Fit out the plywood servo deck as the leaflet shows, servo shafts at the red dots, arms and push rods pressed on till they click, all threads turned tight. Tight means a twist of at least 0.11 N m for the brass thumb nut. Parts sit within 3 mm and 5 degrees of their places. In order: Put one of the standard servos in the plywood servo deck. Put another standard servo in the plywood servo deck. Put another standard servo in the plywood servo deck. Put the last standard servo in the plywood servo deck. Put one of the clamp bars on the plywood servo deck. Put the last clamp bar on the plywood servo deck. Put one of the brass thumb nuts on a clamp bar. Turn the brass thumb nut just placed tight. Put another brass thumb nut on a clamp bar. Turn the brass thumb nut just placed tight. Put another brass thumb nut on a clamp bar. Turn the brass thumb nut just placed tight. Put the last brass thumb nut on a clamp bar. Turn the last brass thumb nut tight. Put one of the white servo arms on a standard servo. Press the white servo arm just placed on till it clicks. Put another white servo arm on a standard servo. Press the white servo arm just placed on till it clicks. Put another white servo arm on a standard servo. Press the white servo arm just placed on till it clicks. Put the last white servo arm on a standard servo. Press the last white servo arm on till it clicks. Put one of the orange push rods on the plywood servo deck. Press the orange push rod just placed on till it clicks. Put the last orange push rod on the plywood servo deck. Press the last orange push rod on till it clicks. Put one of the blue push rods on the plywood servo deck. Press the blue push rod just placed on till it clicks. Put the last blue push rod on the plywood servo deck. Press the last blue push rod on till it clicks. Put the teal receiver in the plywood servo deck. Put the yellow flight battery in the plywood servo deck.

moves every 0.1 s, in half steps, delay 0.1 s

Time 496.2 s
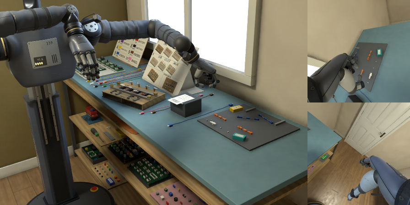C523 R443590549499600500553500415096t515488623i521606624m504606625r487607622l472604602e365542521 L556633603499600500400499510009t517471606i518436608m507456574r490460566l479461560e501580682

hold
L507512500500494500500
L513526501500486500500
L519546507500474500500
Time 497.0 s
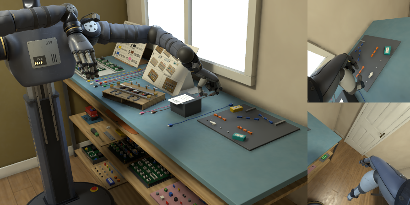C523 R442590550500600499553500415096t515488623i521606624m504606625r487607622l472604602e365542521 L561646606499600499402499480009t517471606i518436608m507456574r490460566l479461560e503589675

L518596509501456498500
L510578506501472498500
L505560503501484498500
L502540501
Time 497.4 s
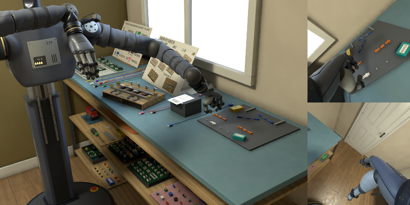C523 R442590550500600499553500415096t515488623i521606624m504606625r487607622l472604602e365542521 L566667608499600500413500450009t517471606i518436608m507456574r490460566l479461560e502602664

L500524500
hold
L499502502
hold
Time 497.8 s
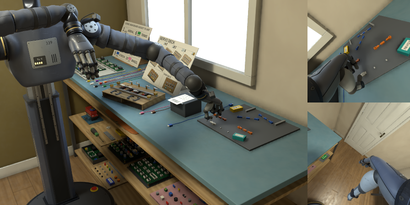C523 R442590550500600499553500415096t515488623i521606624m504606625r487607622l472604602e365542521 L566673608500600500415500448009t517471606i518436608m507456574r490460566l479461560e502605662

L500500500
hold
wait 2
L498506499
L498514499
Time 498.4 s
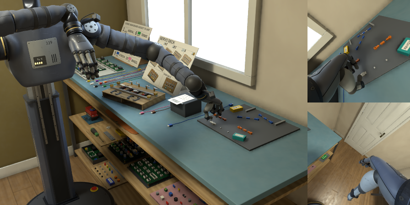C523 R442590550500600499553500415096t515488623i521606624m504606625r487607622l472604602e365542521 L566673608500600500415500448009t517471606i518436608m507456574r490460566l479461560e502605662

L500526500
L501530498
L499528497e499506490
L500522500
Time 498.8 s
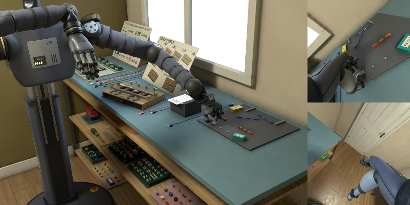C523 R442590550500600499553500415096t515488623i521606624m504606625r487607622l472604602e365542521 L566678608500600500415500448009t517471606i518436608m507456574r490460566l479461560e501607660

L500514500
L499510502
hold
hold
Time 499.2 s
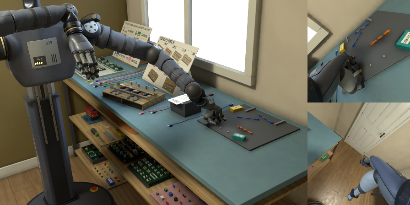C523 R442590550500600499553500415096t515488623i521606624m504606625r487607622l472604602e365542521 L566681608500600500415500448009t517471606i518436607m507456574r490460566l479461560e501608659

Lt501500500
Li500500501
Lt500496500i500503501
Lt500495500i500504501
L498504499i501504500
L498504499499500502500i500505500
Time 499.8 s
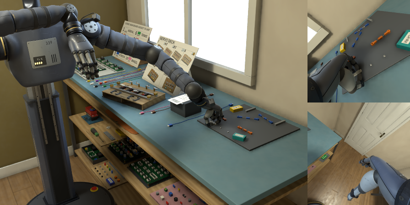C523 R442590550500600499553500415096t515488623i521606624m504606625r487607622l472604602e365542521 L566681608500600500415501448004t517467606i518439608m507456574r490460566l479461560e501608659

Lt500503500i500504500
Li500504501
L498504499t500500499i500500501
Lt500496499i500502499m500500498r500500498l500500498
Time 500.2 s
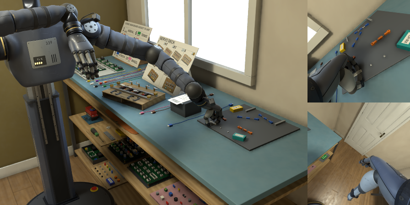C523 R442590550500600499553500415096t515488623i521606624m504606625r487607622l472604602e365542521 L566681608500600500415500448004t517469606i519443607m507456574r490460566l479461560e501608659

Lt500495498m500500497r500500497
Li501503499m500500497l501500497
Lm500500497r500500497
Lm500500497r500500497l501500497
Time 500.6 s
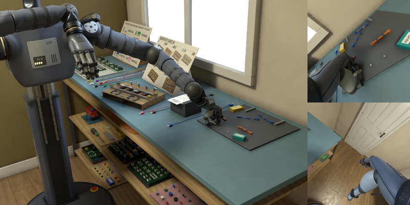C523 R442590550500600499553500415096t515488623i521606624m504606625r487607622l472604602e365542521 L566681608500600500415500448001t517466605i519443607m507456571r491460564l479461557e501608659

Lt500498499i500503499m500500497
Lm500500497r499500497l500500498
L498502499
L498498499m500500497r500499497l500499498
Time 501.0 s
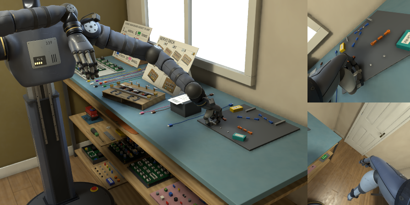C523 R442590550500600499553500415096t515488623i521606624m504606625r487607622l472604602e365542521 L566681608500600500415500448001t517466606i518442607m507456567r490460560l479461554e501608659

L500490500
L500480500
L499464502
L499450502i501504498r499499499l500499499
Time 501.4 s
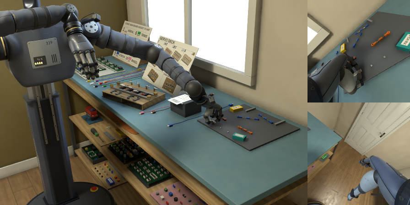C523 R442590550500600499553500415096t515488623i521606624m504606625r487607622l472604602e365542521 L566678608500600500415500448001t517466606i518442608m507456565r491459558l479460553e501607660

L503438502500502500500
L510428506500508500500
L524424515500520500500
L538424526500532500500
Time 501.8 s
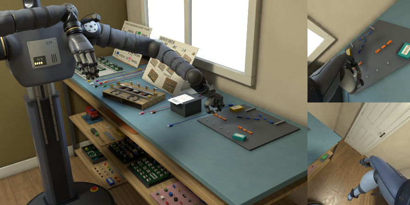C523 R442590550500600499553500415096t515488623i521606624m504606625r487607622l472604602e365542521 L568664609500600500412500452001t517466606i519442608m507456565r490458557l479459552e503602664

L546428540500546500500
L544436550500558500500
L521450562500566500500
L492462568497568501500
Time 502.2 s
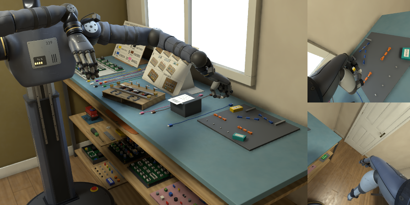C523 R442590550500600499553500415096t515488623i521606624m504606625r487607622l472604602e365542521 L576650618500600500401500486001t517466606i519443607m507456565r490458557l479459552e503590675

L456476576497568501500
L429488579497566501500e452366571
L425496569499558502500e451388550
L435500557498546503500e461422530
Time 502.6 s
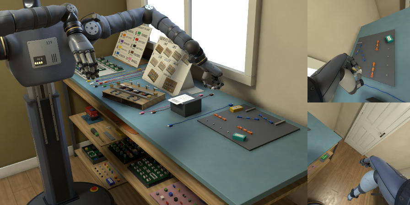C523 R442590550500600499553500415096t515488623i521606624m504606625r487607622l472604602e365542521 L566646634500600500406500535001t517466606i519443607m507456565r490458557l479459552e495565693

L444502550498542503500e465450528
L448500551497540501500e458478542
L447500552497538501500e452506555
L444502550499538502500
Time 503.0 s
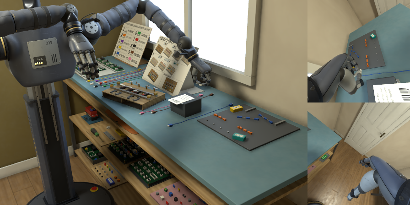C523 R442590550500600500553500415096t515488623i521606624m504606625r487607622l472604602e365542521 L555645644500600499421500562001t517466606i519443607m507456565r490458557l479459552e486553700

L441502551499542502500
L431504559499552502500
L420504566499560502500
L408510566499566502500
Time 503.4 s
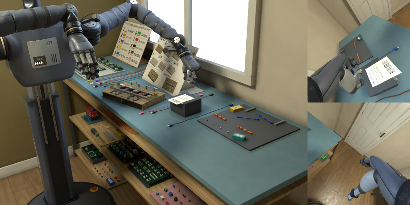C523 R442590550500600500553500415096t515488623i521606624m504606625r487607622l472604602e365542521 L542645657499600498446501584001t517466606i519443607m507456565r490458557l479459552e473559714

L399516563497568501500
L393522557497570501500
L389528552499570502500
L388532549499570502500
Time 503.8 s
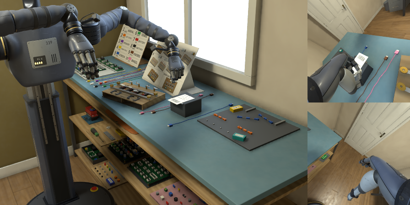C523 R442590550500600499553500415096t515488623i521606624m504606625r487607622l472604602e365542521 L520649669499600497493503600001t517466606i519443607m507456565r490458557l479459552e459569724

L388532546499570502500e470494510
L390532546499570502500e474486508
L393532545500566500500e478488505
L411536539500556500500e484498504
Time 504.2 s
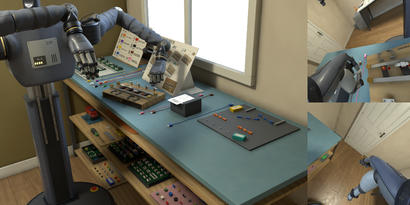C523 R442590550500600499553500415096t515488623i521606624m504606625r487607622l472604602e365542521 L497656678498600496542505591001t517466606i519443607m507456565r490458557l479459552e450570727

L429538532500544500500
L454536521502530501500
L476534513502516501500
L490526505
